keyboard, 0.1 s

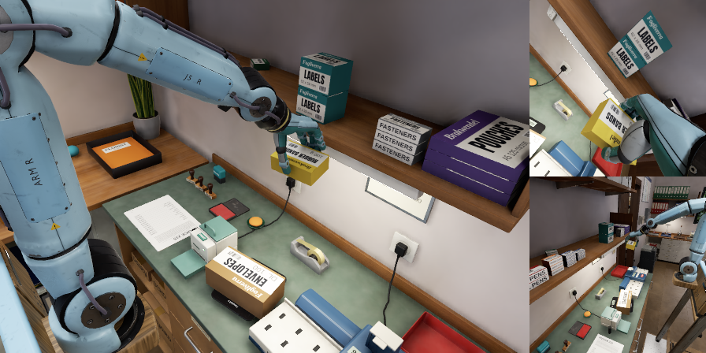R 90 407 709, 25 97 2, 59 -17 79, 71, tips 16 6 125, 21 94 127, 4 91 125, -12 91 121, -28 91 109. Camera 1837, 2 54 84, 100 -4 0

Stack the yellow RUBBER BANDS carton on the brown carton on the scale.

> a7 f23 w6 x15
